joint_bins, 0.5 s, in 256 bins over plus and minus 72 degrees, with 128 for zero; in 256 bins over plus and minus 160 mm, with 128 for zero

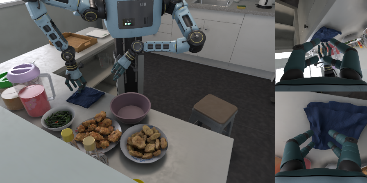R joints -30 124 -41 140 32 -23 34, 183 -380 51, 0 0 -100, 62 79 0, 37, tips 18 -27 131, 19 26 131, -19 27 131, -19 -26 131. L joints 60 14 -108 122 -152 47 108, 199 -166 115, 0 -70 -71, 96 -20 20, 23, tips 19 30 131, 19 -9 131, -19 -13 105, -19 12 106. Torso joints 764. Camera 1120 -270 678, -77 21 -60, 27 96 -1

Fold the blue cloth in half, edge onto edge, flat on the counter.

130 131 127 130 129 129 128 83 128 128 128 128 128 128 128 128 128 128 128 128 129 128 129 130 130 130 128 51 128 128 128 128 128 128 128 128 128 128 128 128 165
